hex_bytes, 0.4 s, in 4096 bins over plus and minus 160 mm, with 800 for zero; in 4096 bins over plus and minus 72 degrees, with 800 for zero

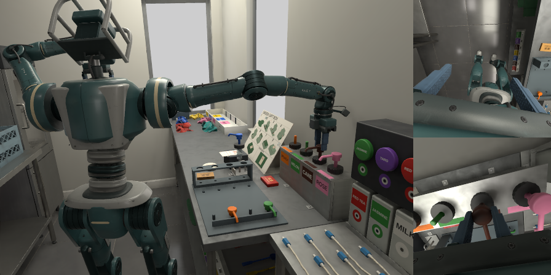R 440 355 1020, 1 100 2, 18 1 -98, 33. L -499 109 1256, 0 100 0, 100 0 -8, 110. Base. Camera 595, -1 28 96, 100 5 0

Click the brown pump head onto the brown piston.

7FC7FC8337FA8027FBC1D80A83A7E78077FF800000800800800
